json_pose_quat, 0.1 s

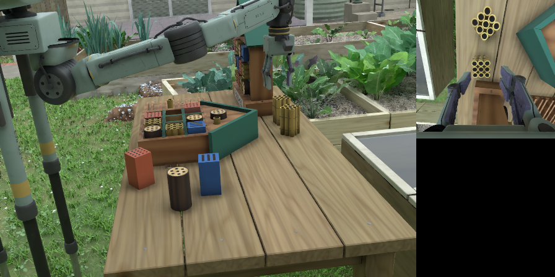R 861 139 142, -2 1 -100, -99 -13 2, 60. Base. Camera 539 -1194 505, 6 93 -37, 99 -9 -7
{"arm": {"position": [0.861, 0.139, 0.142], "rotation": [0.004, 0.750, -0.661, -0.009], "gripper": 0.060}, "base": [0.000, 0.000, 0.000]}

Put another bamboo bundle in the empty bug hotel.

{"arm": {"position": [0.873, 0.140, 0.135], "rotation": [-0.001, 0.752, -0.659, -0.002]}}
